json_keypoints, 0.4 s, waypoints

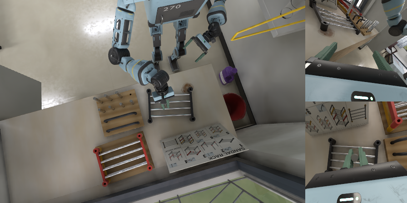R 592 -197 184, 57 5 -82, 10 -100 0, 17. L 286 52 113, 50 -83 -24, -74 -56 37, 110. Base. Camera 708 -294 1190, -16 3 -99, 22 97 -1
{"right": {"points": [523.7, -202.9, 282.8, 590.2, -178.3, 184.2, 593.7, -214.7, 184.3]}, "left": {"points": [225.5, 151.8, 142.0, 237.3, 15.9, 137.3, 333.8, 88.1, 88.6]}, "base": [0.0, 0.0, 0.000]}

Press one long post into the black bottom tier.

{"right": {"points": [617.2, -89.0, 283.3, 679.7, -58.1, 185.1, 686.2, -78.4, 185.1]}, "left": {"points": [225.6, 152.0, 142.0, 237.3, 16.1, 137.3, 333.9, 88.3, 88.6]}, "base": [-0.1, 0.0, 0.000]}
